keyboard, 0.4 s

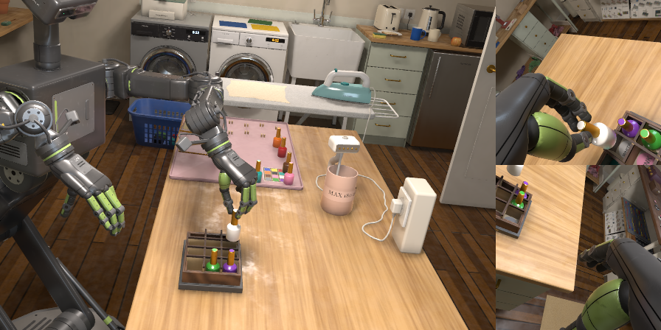R -249 569 930, 0 100 0, 97 0 -24, 96, tips 15 -12 123, 21 106 124, 4 106 125, -13 107 122, -28 104 102. L 37 607 1084, 6 100 -3, -87 7 49, 6, tips 15 -36 125, 24 -59 126, 6 -56 124, -10 -43 57, -22 -42 52. Base. Camera 1626, 4 41 91, 99 -11 0

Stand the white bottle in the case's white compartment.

L> f24 w3 x6 thumb 0 -2 0 index 0 1 0 ring 0 0 2 little 1 1 2
